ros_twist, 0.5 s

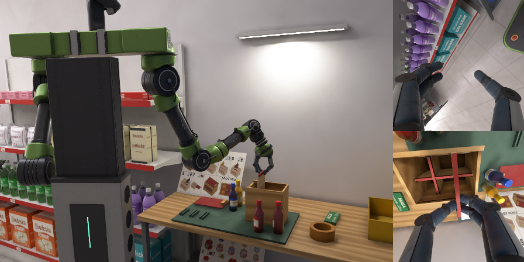R 411 -656 1009, 17 2 -99, 36 93 8, 1, tips 0 -9 145, 12 8 146, -12 8 147. L 256 246 968, 54 8 -84, -83 -12 -55, 59, tips 0 39 145, 12 -38 146, -12 -38 146. Base. Camera -1181 -481 1487, 98 10 -16, 9 -100 -3

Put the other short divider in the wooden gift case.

right_twist: {linear: {x: 0.001, y: 0.000, z: -0.148}, angular: {x: 0.00, y: -0.02, z: 0.00}}
right_gripper: {position: 0.000}
right_thumb: {thumb_x: 0.000, thumb_y: 0.000, thumb_z: 0.000}
right_index: {index_x: 0.000, index_y: 0.000, index_z: 0.000}
right_middle: {middle_x: 0.000, middle_y: 0.000, middle_z: 0.000}
left_twist: {linear: {x: 0.000, y: 0.000, z: 0.000}, angular: {x: 0.00, y: 0.00, z: 0.00}}
left_gripper: {position: 0.060}
left_thumb: {thumb_x: 0.000, thumb_y: 0.000, thumb_z: 0.000}
left_index: {index_x: 0.000, index_y: 0.000, index_z: 0.000}
left_middle: {middle_x: 0.000, middle_y: 0.000, middle_z: 0.000}
cmd_vel: {linear: {x: 0.000, y: 0.000}, angular: {z: 0.000}}
